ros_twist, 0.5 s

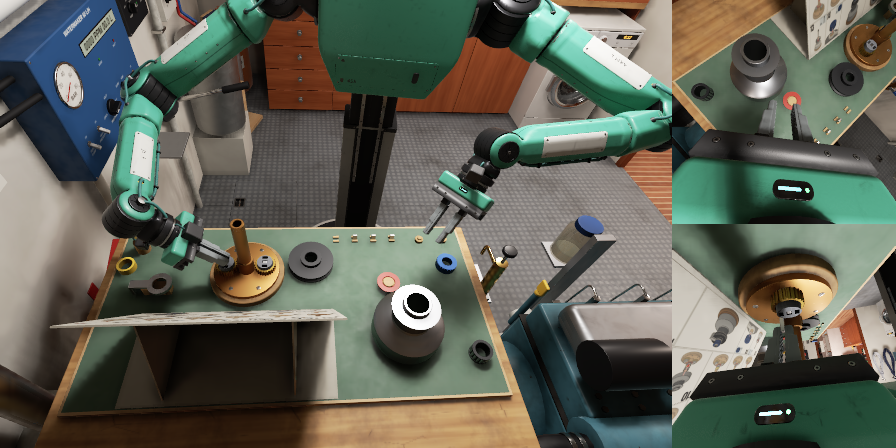R 524 -325 1000, -9 71 -70, -99 -13 0, 5. L 474 129 1095, 47 -44 -77, -68 -74 1, 22. Base. Camera 980 -78 1685, -65 0 -76, -7 100 6

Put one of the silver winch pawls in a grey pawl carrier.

right_twist: {linear: {x: 0.001, y: 0.000, z: -0.018}, angular: {x: 0.00, y: 0.00, z: 0.00}}
right_gripper: {position: 0.000}
left_twist: {linear: {x: 0.000, y: 0.000, z: 0.000}, angular: {x: 0.00, y: 0.00, z: 0.00}}
left_gripper: {position: 0.022}
cmd_vel: {linear: {x: 0.000, y: 0.000}, angular: {z: 0.000}}
